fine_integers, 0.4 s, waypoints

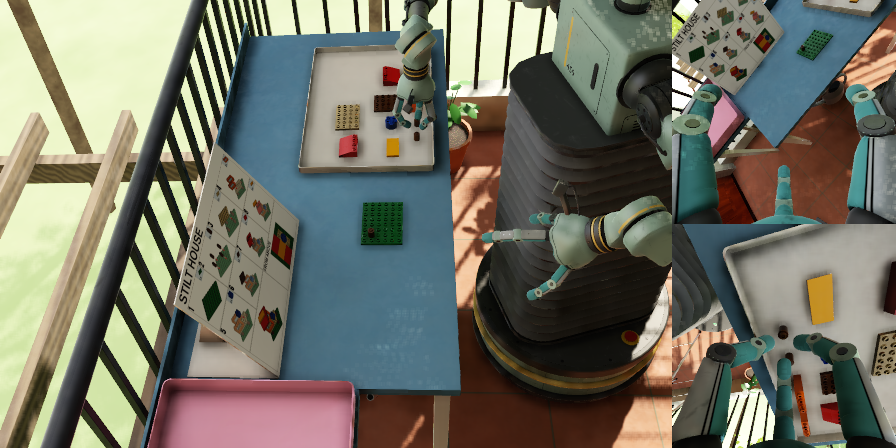R 386 -248 66, 0 0 -100, 50 -86 0, 26, tips 0 -21 146, 19 10 146, -18 11 147. L 386 366 279, 57 -51 -64, -68 -73 -2, 142, tips 0 82 147, 71 -41 147, -71 -41 147. Base. Camera 805 1111 1332, -9 -65 -76, -97 23 -9
38617,-24831,6642,30303,8178,36,2604,0,-2099,14639,1855,1031,14646,-1793,1065,14654,38624,36628,27864,24236,-9642,11452,14210,0,8201,14657,7110,-4103,14653,-7108,-4104,14654,0,0,0

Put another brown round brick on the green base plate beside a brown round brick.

38679,-24559,2627,30382,8099,11,2656,0,-2109,14639,1828,1036,14654,-1871,1073,14675,38624,36630,27861,24232,-9639,11455,14210,0,8202,14656,7111,-4104,14652,-7110,-4105,14652,1,-4,3
